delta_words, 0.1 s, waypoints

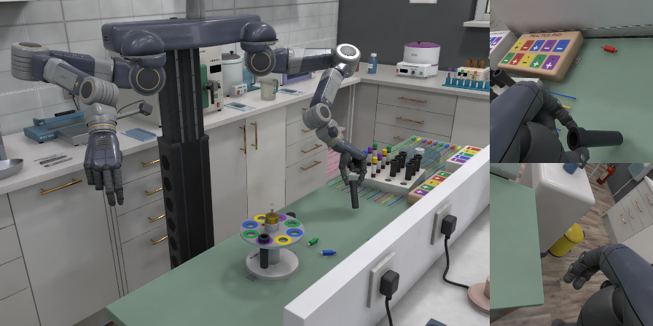R -301 431 895, 0 100 0, 23 0 -97, 45, tips 15 17 124, 24 77 125, 7 77 126, -10 40 66, -21 39 60. L 329 581 1264, 1 98 -20, -100 0 -4, 11, tips 17 -27 124, 15 -63 126, 7 -44 67, -10 -42 60, -21 -41 54. Base. Camera 677, -1 38 93, 100 2 0

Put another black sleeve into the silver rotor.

R left 1 down 1 near 1 open 1t500500500m500500500r500500500l500500500 L up 13 near 1 tipaway 7 close 11t500486497i502513496m500500497r500499497l500500498 B500500500
